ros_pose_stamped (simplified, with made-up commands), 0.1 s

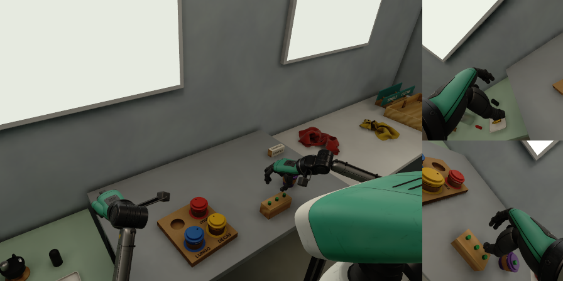R 493 -302 133, 21 -2 -98, 92 33 19, 42, tips 15 18 124, 24 75 125, 7 75 125, -10 41 65, -21 39 59. L 588 262 212, 34 3 -94, -94 -7 -34, 80, tips 15 1 124, 24 -94 125, 7 -94 125, -10 -40 66, -22 -39 59. Base. Camera -44 382 852, 69 -49 -54, -56 -82 3
right_pose: {position: {x: 0.4932, y: -0.3022, z: 0.1325}, orientation: {x: 0.575, y: 0.811, z: 0.053, w: 0.094}}
right_gripper: {position: 0.0422}
right_thumb: {thumb_x: 0.0153, thumb_y: 0.0181, thumb_z: 0.1242}
right_index: {index_x: 0.0239, index_y: 0.0753, index_z: 0.1252}
right_middle: {middle_x: 0.0066, middle_y: 0.0752, middle_z: 0.1251}
right_ring: {ring_x: -0.0097, ring_y: 0.0406, ring_z: 0.0654}
right_little: {little_x: -0.0212, little_y: 0.0389, little_z: 0.0591}
left_pose: {position: {x: 0.5876, y: 0.2621, z: 0.2121}, orientation: {x: -0.721, y: 0.670, z: -0.117, w: 0.130}}
left_gripper: {position: 0.0798}
left_thumb: {thumb_x: 0.0152, thumb_y: 0.0007, thumb_z: 0.1245}
left_index: {index_x: 0.0239, index_y: -0.0940, index_z: 0.1255}
left_middle: {middle_x: 0.0066, middle_y: -0.0942, middle_z: 0.1252}
left_ring: {ring_x: -0.0101, ring_y: -0.0403, ring_z: 0.0657}
left_little: {little_x: -0.0217, little_y: -0.0386, little_z: 0.0590}
base: {forward: 0.0000, left: 0.0000, turn_left: 0.000}

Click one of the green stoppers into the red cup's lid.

right_pose: {position: {x: 0.4872, y: -0.3384, z: 0.1229}, orientation: {x: 0.615, y: 0.787, z: 0.020, w: 0.044}}
right_gripper: {position: 0.0416}
right_thumb: {thumb_x: 0.0153, thumb_y: 0.0191, thumb_z: 0.1247}
right_index: {index_x: 0.0239, index_y: 0.0752, index_z: 0.1259}
right_middle: {middle_x: 0.0066, middle_y: 0.0751, middle_z: 0.1259}
right_ring: {ring_x: -0.0097, ring_y: 0.0405, ring_z: 0.0663}
right_little: {little_x: -0.0212, little_y: 0.0389, little_z: 0.0602}
left_pose: {position: {x: 0.5877, y: 0.2621, z: 0.2121}, orientation: {x: -0.721, y: 0.670, z: -0.116, w: 0.130}}
left_gripper: {position: 0.0799}
left_thumb: {thumb_x: 0.0153, thumb_y: 0.0006, thumb_z: 0.1245}
left_index: {index_x: 0.0239, index_y: -0.0940, index_z: 0.1254}
left_middle: {middle_x: 0.0066, middle_y: -0.0944, middle_z: 0.1252}
left_ring: {ring_x: -0.0102, ring_y: -0.0404, ring_z: 0.0653}
left_little: {little_x: -0.0212, little_y: -0.0385, little_z: 0.0589}
base: {forward: 0.0002, left: -0.0002, turn_left: 0.000}
